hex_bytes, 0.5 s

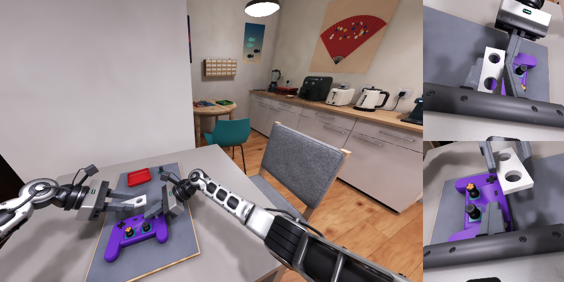R -214 447 308, -82 49 -29, -34 -2 94, 0. L -274 399 323, 75 57 35, 42 0 -91, 37. Base. Camera 498, 0 47 88, 100 0 0

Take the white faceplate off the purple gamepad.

800800800800800800FFF57C51C95F8D97FB777C21800800800
